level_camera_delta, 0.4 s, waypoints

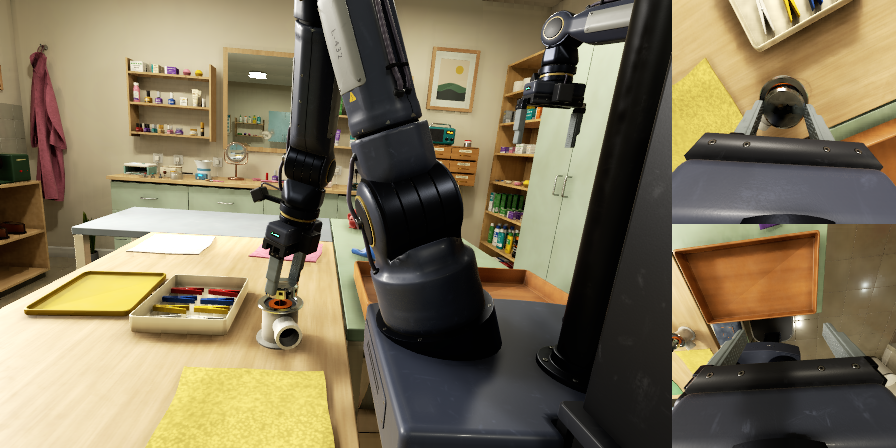R 464 -48 809, 0 100 0, 100 0 3, 110. L -81 250 617, -18 98 10, 48 0 88, 59. Base. Camera 1184, 1 21 98, 100 -7 0

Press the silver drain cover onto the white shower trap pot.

R500500500500500500500 L499519500500500500485 B500500500
